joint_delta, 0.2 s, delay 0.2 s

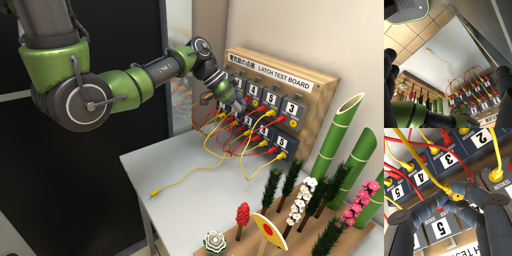R joints 42 -7 103 -41 -84 -30, 350 -601 1027, 38 -64 -67, 92 19 34, 0, tips 0 -8 145, 12 12 147, -12 -2 142. L joints -60 -2 140 -25 -94 -144, 309 -92 1223, 8 -21 -97, 96 -26 14, 126, tips 0 75 145, 12 -74 147, -12 -74 147. Torso joints 836. Base. Camera -282 -404 1370, 83 -4 -56, -5 -100 0

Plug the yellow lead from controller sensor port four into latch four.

R519539462501513479500t500511496i500479490m500498500 B500500500
